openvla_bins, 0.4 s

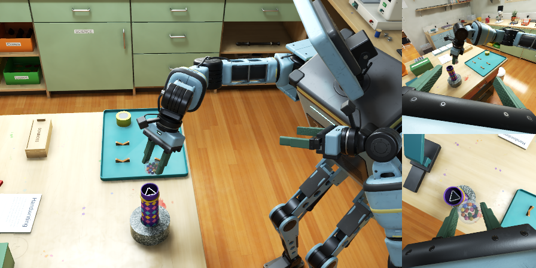R -136 87 1227, -35 86 36, -71 -50 50, 48. L 229 4 1072, -85 -9 52, 52 -20 83, 110. Camera 1091, 6 -76 -65

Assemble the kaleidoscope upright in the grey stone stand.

127 139 115 128 128 128 99 128 128 128 128 128 128 255
